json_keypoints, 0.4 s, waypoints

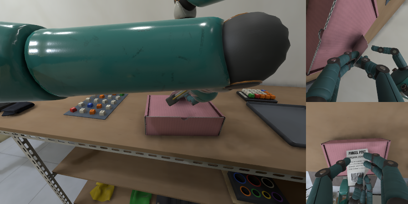R 604 -97 148, -4 -2 -100, -1 -100 2, 30, tips 0 -24 145, 12 23 147, -12 23 147. L 531 -107 138, 85 -7 -53, 49 50 72, 0, tips 0 6 144, 12 -3 146, -12 -4 146. Base. Head 0 28. Camera 199 0 275, 88 0 -47, 0 -100 0
{"right": {"points": [608.4, -94.7, 268.2, 604.3, -71.7, 147.8, 603.8, -122.0, 148.7], "thumb": [0.0, -24.2, 145.5], "index": [11.5, 23.0, 146.6], "middle": [-11.5, 23.3, 146.7]}, "left": {"points": [429.8, -99.1, 201.2, 536.3, -102.4, 145.1, 526.6, -112.4, 130.8], "thumb": [0.0, 5.8, 144.2], "index": [11.5, -2.5, 145.6], "middle": [-11.5, -4.4, 145.6]}, "base": [0.0, 0.0, 0.000], "head": [0.002, 0.489]}

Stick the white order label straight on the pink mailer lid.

{"right": {"points": [605.5, -92.4, 261.4, 602.4, -69.3, 141.0, 601.9, -119.8, 141.9], "thumb": [0.0, -23.9, 145.4], "index": [11.5, 23.1, 146.6], "middle": [-11.5, 23.2, 146.7]}, "left": {"points": [431.6, -86.9, 191.9, 540.0, -96.0, 140.3, 530.1, -105.8, 125.2], "thumb": [0.0, -2.8, 140.6], "index": [11.5, 2.1, 143.4], "middle": [-11.5, 4.4, 141.1]}, "base": [-0.2, 0.0, 0.000]}
